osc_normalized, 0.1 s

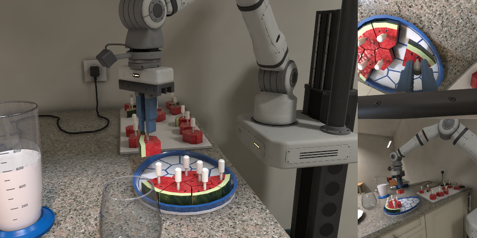R 541 397 129, 0 -1 -100, 64 -76 1, 11. Camera 581 1024 323, -16 -95 -28, -99 17 -1

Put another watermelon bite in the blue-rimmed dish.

[0.003, 0.031, -0.050, 0.011, -0.004, 0.011, 0.85]
